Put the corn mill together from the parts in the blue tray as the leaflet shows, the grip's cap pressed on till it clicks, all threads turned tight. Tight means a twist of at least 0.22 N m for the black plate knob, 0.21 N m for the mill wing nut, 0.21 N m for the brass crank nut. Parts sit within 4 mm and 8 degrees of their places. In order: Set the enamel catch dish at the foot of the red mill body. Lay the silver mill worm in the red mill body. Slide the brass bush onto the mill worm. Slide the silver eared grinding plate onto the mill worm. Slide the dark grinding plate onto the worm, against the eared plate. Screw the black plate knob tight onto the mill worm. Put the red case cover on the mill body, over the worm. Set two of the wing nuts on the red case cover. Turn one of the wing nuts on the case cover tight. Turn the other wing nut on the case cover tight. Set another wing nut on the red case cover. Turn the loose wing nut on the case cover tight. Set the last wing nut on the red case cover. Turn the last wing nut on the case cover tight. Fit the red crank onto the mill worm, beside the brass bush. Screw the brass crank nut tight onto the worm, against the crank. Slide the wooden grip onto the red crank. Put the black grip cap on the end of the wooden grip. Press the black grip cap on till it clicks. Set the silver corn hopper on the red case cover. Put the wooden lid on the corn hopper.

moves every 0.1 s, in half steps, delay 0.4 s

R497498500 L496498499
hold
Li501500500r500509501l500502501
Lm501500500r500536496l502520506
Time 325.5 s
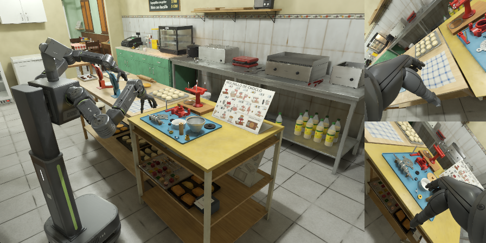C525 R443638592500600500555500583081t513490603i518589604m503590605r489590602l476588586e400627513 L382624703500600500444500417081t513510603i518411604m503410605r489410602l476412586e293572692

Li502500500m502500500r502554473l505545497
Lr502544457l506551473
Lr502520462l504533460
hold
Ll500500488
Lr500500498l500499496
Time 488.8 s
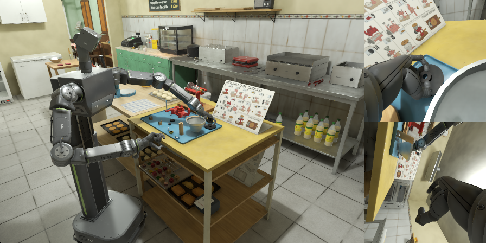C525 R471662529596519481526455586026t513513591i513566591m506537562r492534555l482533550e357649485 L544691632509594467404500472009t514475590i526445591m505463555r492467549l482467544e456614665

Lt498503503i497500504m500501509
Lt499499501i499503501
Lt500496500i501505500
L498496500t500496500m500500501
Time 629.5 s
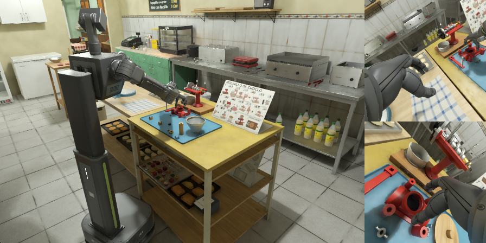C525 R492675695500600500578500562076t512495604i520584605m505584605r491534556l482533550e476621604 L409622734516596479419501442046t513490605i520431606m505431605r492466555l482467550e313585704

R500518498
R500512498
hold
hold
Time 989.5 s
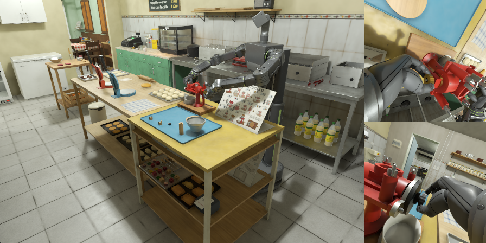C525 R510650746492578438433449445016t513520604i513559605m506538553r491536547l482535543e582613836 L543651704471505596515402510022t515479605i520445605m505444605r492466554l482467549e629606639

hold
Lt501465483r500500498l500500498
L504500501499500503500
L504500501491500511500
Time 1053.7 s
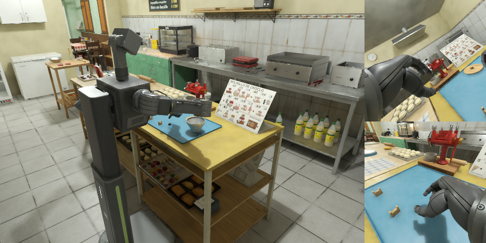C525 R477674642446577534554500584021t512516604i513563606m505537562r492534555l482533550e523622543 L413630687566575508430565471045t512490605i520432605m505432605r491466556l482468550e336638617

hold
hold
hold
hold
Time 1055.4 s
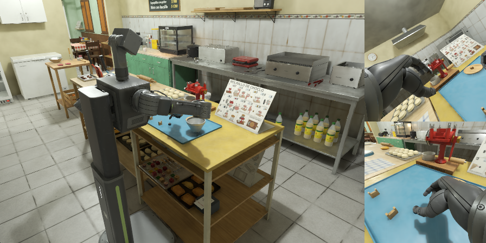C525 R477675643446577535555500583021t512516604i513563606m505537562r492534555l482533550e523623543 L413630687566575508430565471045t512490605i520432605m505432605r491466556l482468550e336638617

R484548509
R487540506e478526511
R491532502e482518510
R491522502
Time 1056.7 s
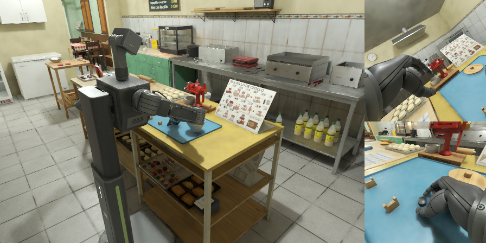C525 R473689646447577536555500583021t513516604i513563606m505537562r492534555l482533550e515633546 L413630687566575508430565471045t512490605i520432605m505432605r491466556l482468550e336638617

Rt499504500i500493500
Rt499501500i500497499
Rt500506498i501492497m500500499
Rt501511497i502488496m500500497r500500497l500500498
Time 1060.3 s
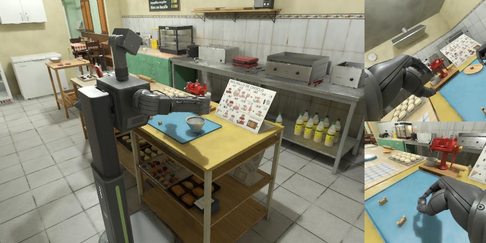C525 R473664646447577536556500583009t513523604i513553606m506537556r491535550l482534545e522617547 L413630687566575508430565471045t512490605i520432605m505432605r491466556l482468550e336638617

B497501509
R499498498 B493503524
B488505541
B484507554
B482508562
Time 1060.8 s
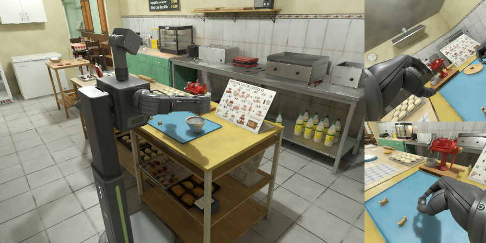C525 R472663646447577536555500583009t513523604i513553606m506537556r491535550l482534545e522616547 L413630687566575508430565470045t512490605i520432605m505432605r491466556l482468550e336638617

B481508565
B482507562
B484507554
B488505542
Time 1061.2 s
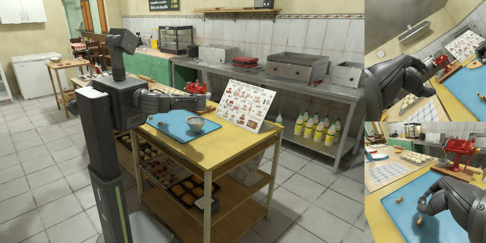C525 R455663650443577529546500589009t513523604i513553606m506537556r491535550l482534545e515616558 L391630684564575515433564463045t512490605i520432605m505432605r491466556l482468550e322638606

B493503526
B498501512
B500501510
B502501519
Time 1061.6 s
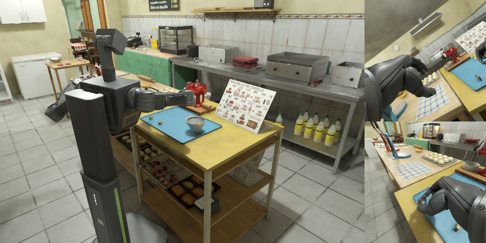C525 R424663653439577519528500596009t513523604i513553606m506537556r491535550l482534545e501616573 L355630675560575527441565451045t512490605i520432605m505432605r491466556l482468550e302638586

B503501531
B503502543
B504503553
B505503562
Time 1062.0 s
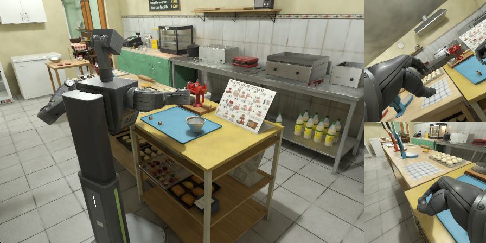C525 R415663654437577514522500598009t513523604i513553606m506537556r491535550l482534545e496616580 L345629671558575531445564447045t512490605i520432605m505432605r491466556l482468550e297638577

B505503569
B506504573
B506504576
B506504576
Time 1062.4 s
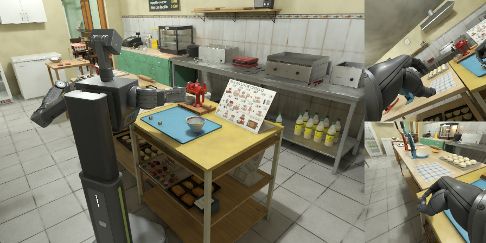C525 R397663656436577506508500600009t513523604i513553606m506537556r491535550l482534545e487616597 L325630664554575539453565440045t512490605i520432605m505432605r491466556l482468550e290638563

B506504574
B506504570
B505503565
B504503557
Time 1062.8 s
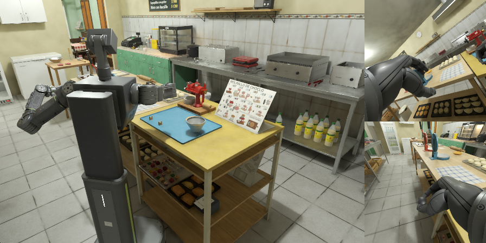C525 R368663656437577491486500599009t513523604i513553606m506537556r491535550l482534545e469616618 L297630647544575550467565431045t512490605i520432605m505432605r491466556l482468550e285638540

B503502547
B503502536
B502501524
B501501512
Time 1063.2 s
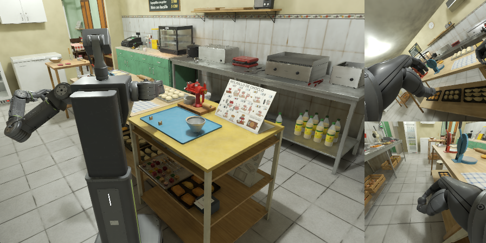C525 R345663651439577479468500595009t513523604i513553606m506537556r491535550l482534545e454616630 L276630628534575557481565426045t512490605i520432605m505432605r491466556l482468550e285638525

hold
hold
B500500500
E489500
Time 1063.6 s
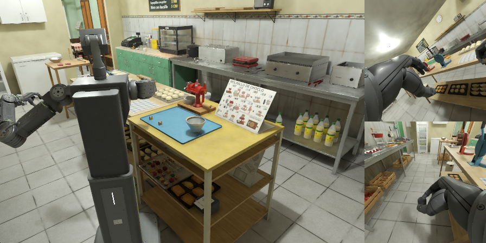C525 R332663645442577473457500590009t513523604i513553606m506537556r491535550l482534545e442616637 L266630615527575560489565424045t512490605i520432605m505432605r491466556l482468550e286638513

E463500
E428500
E398500
E381500
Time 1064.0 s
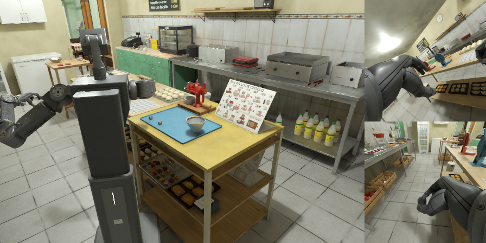C525 R331663645442577472456500590009t513523604i513553606m506537556r491535550l482534545e441616637 L265630614526575560490565424045t512490605i520432605m505432605r491466556l482468550e286638512

E381500
E399500
E432500
hold
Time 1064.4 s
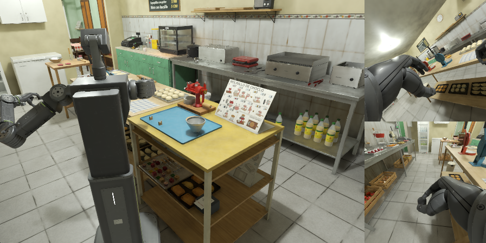C525 R331663645442577472456500590009t513523604i513553606m506537556r491535550l482534545e441616637 L265630614527575560490565424045t512490605i520432605m505432605r491466556l482468550e286638512

hold
hold
hold
hold
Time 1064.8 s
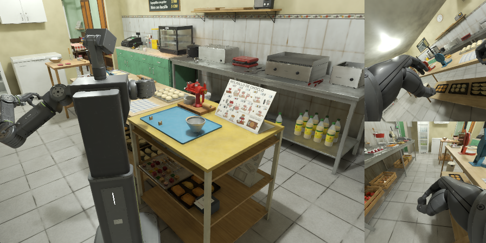C525 R331663645442577472456500590009t513523604i513553606m506537556r491535550l482534545e441616637 L265630614526575560490565424045t512490605i520432605m505432605r491466556l482468550e286638512

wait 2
Re503528492
Re507564481
Re508598465
Re502614453
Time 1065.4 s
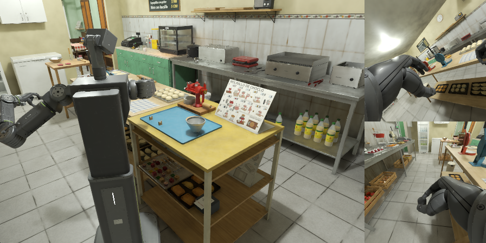C525 R331663645442577472456500590009t513523604i513553606m506537556r491535550l482534545e441616637 L265630614526575560490565424045t512490605i520432605m505432605r491466556l482468550e286638512

Rt499507498i501493498e495616443
Rt500508498i502491497m500500499r500501499e484614432
Rt500509498i502490497m500501498r500501498l500501499e474610424
Rt501511497i502489496e463602416
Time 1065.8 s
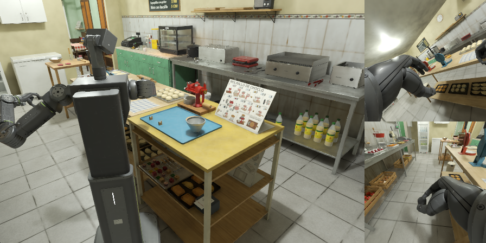C525 R331663645442577472456500590009t513523604i513553606m506537556r491535550l482534545e442624635 L265630614527575560490565424045t512490605i520432605m505432605r491466556l482468550e286638512

R504502498t501513496i501488496l500501499e465576430
Rm500500499l500500499e476544454
Rt502513496i502488496
Rt502510498i502489497r500501499
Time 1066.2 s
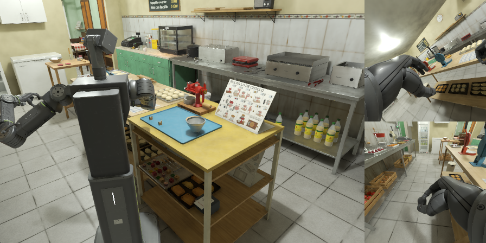C525 R331663645442577472456500590009t512523604i513552605m506537555r491536549l482534544e441643625 L265630614527575560490565424045t512490605i520432605m505432605r491466556l482468550e286638512

Rt501506499i501493498
Rt500505499i500495498m500500501r500500501l501500501
hold
R508498498499502503500i501495499m500500502
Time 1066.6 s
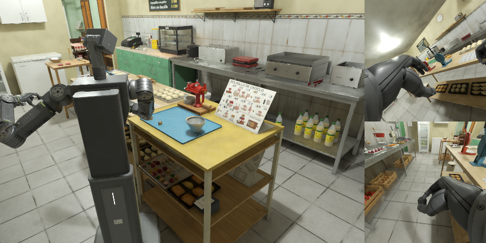C525 R331663645442577472456500590009t513524604i513552605m506538553r491536548l481535543e437653616 L265630614527575560490565424045t512490605i520432605m505432605r491466556l482468550e286638512

R520498500497504503500r500499501
R544496504495510509500
R572494508492518515500
R599492514488524521500
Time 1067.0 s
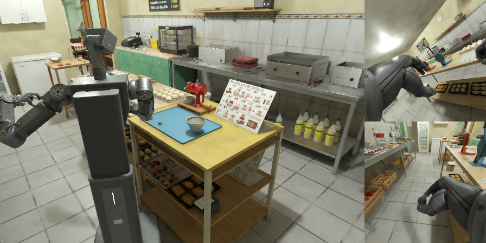C525 R331663645442577472456500590010t513523604i513553605m506538554r491536548l482535544e436653616 L265630614526575560490565424045t512490605i520432605m505432605r491466556l482468550e286638512

R619492515483530525500t501507499i501492498
R633492516480532529500t501508498i501491497m500500499r500501499
R637492516481534531500t501509498i501490497e616524435
R640490517481534531500t502511497i502489496m500500498r500501498l500500499
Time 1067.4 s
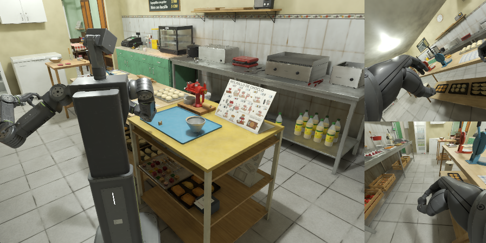C525 R338662646436572474463500593010t513523604i513553606m506538555r491535549l482535544e446657612 L265630614527575560490565424045t512490605i520432605m505432605r491466556l482468550e286638512

R640490517481534531500t502512496i502488496
R638490518481534531500t502513496
R637492516481534531500
R637492516481534531500i502488496
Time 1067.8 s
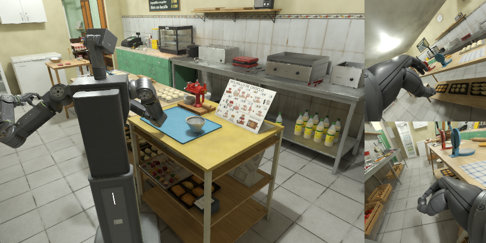C525 R356661649423560479478505597009t513523604i513552605m506538554r492536548l482535544e460661604 L265630614527575560490565424045t512490605i520432605m505432605r491466556l482468550e286638512

R637492516479534532500
R637490516479536532500
R637490516479536532500
R637490516481536531500e573458424
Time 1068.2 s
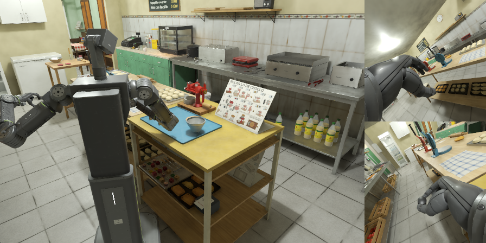C525 R382658653410542492498515599008t514524604i513552605m506538553r492536547l482535543e482661588 L265630614527575561490565424045t512490605i520432605m505432605r491466556l482468550e286638512

R637492516481536531500e568454429
R637494516481536531500e561452432
R636496517481536531500e551456434
R636498517481536531500e542456439
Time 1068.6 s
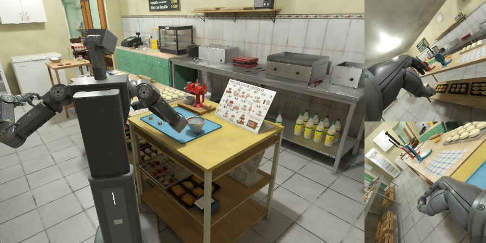C525 R404657656403525507514527595008t514524604i513552605m506538553r492536547l482535543e495656575 L265630614527575561490565424045t512490605i520432605m505432605r491466556l482468550e286638512

R636500517481536531500e535458442
R636502517481536531500e531458448
R634506517481536531500e527460454
R634508517481536531500e524460460
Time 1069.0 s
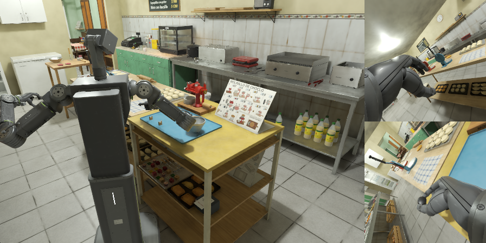C525 R424655659403512522525539588008t514524604i513552605m506538553r492536547l482535543e503650567 L265629614527575561490565424045t512490605i520432605m505432605r491466556l482468550e286638512

R634512517481538531500e520462467
R634514517481538531500e518466472
R634516517481538531500
R636518517480538529500
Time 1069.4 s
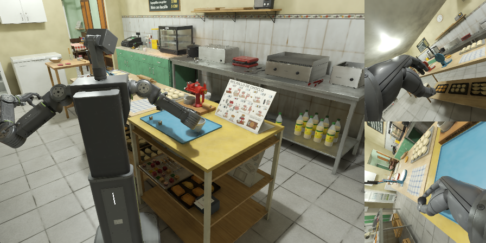C525 R446655662408499540533554577008t514524604i513552605m506538553r492536547l482535543e509642558 L265629614527575561490565424045t512490605i520432605m505432605r491466556l482468550e286638512

R635522515479538530500
R635524515479538530500
R634524517480538529500
R634524517481538531500e501500506
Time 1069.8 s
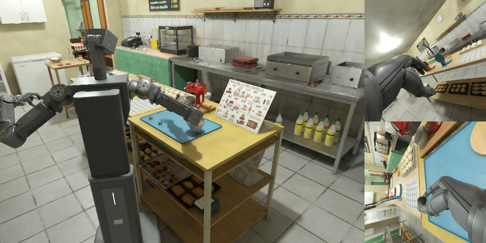C525 R468657666420489558537568563008t514524604i513552605m506538553r492536547l482535543e512635554 L265629614526575561490565424045t512490605i520432605m505432605r491466556l482468550e286638512

R634524517481538531500
R634522517479538530500
R634522517479538530500
R632522518480538529500
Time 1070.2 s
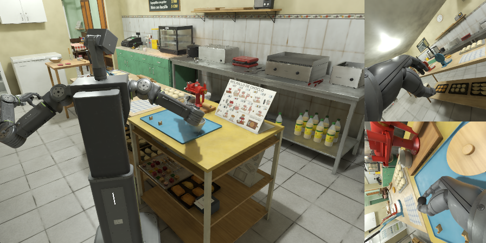C525 R490660669435486575536581547008t514524604i513552605m506538553r492536547l482535543e512635552 L265629614526575561490565424045t512490605i520432605m505432605r491466556l482468550e286638512

R632522518480538529500
R632522518480538529500
R631522516479538530500
R631520516479538530500
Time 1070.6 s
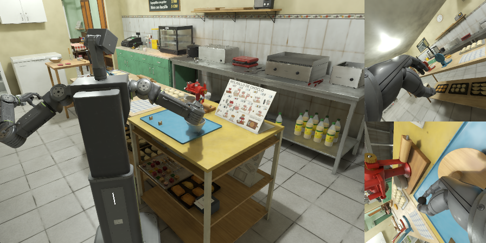C525 R512664673455486588529591530008t514524604i513552605m506538553r492536547l482535543e513634555 L265629614526575561490565424045t512490605i520432605m505432605r491466556l482468550e286638512

R631520516479538530500
R620518517481536526500
R604516516484532523500
R569520516488526517500
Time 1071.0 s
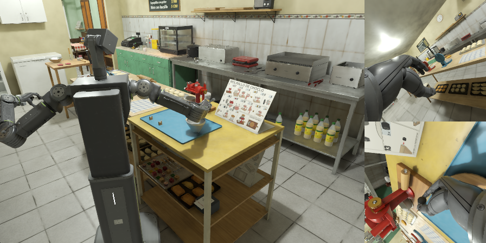C525 R534668676475490596518597515008t514524604i513552605m506538553r492536547l482535543e514632562 L265629614526575561490565424045t512490605i520432605m505432605r491466556l482468550e286638512

R530526521496518511500
R505530524501510506500
R494528525504502505500
R494522520503498503500
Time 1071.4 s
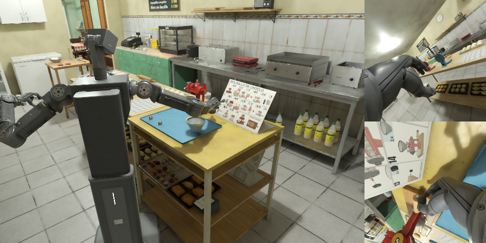C525 R554672680495498600504600502008t514524604i513552605m506538553r492536547l482535543e514631575 L265629614526575560490565424045t512490605i520432605m505432605r491466556l482468550e286638512

R495512513t500508498i501492498
Rt500505499i501495499
Rm500500501r500500501l500500501
Rm500500502
